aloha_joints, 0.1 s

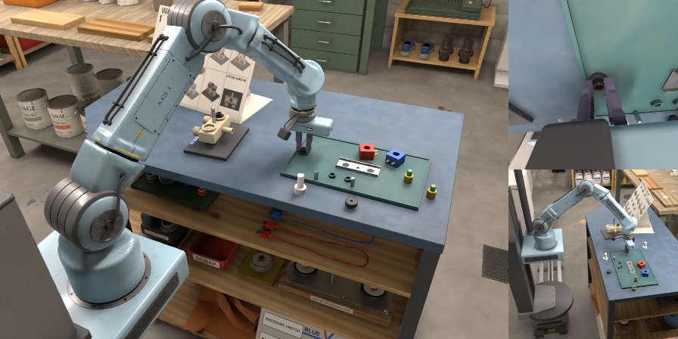R joints 14 46 -13 88 -3 56 -51, 594 -219 28, -1 0 -100, 7 -100 0, 15. Torso joints 462. Base. Camera -338 -541 675, 72 36 -59, 42 -90 -3
[0.243, 0.801, -0.234, 1.530, -0.047, 0.984, -0.883, 0.20, 0.462, 0.000, 0.000, 0.000]

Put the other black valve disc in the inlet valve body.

[0.242, 0.793, -0.235, 1.531, -0.052, 0.993, -0.884, 0.00, 0.462, 0.000, 0.000, 0.000]
